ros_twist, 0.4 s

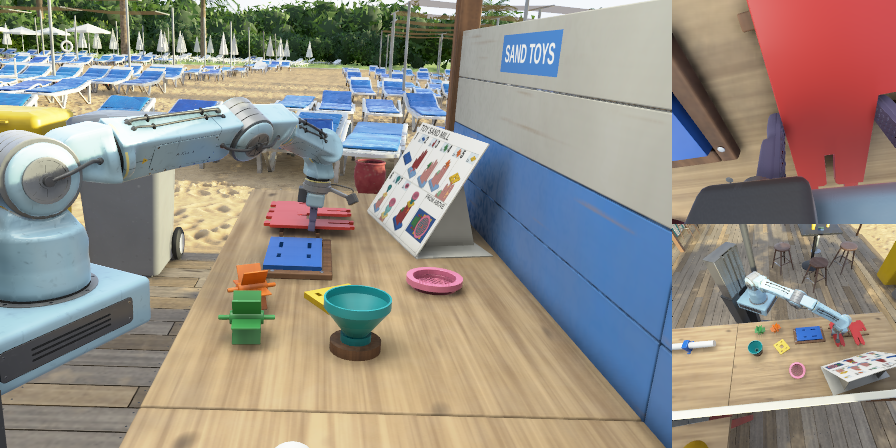R 766 -89 29, -4 8 -100, 89 47 1, 69. Base. Camera -527 -778 439, 87 42 -27, 44 -89 4

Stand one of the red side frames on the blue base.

twist: {linear: {x: -0.013, y: -0.014, z: 0.090}, angular: {x: -0.50, y: -0.25, z: 0.00}}
gripper: {position: 0.060}
cmd_vel: {linear: {x: 0.000, y: 0.000}, angular: {z: 0.000}}
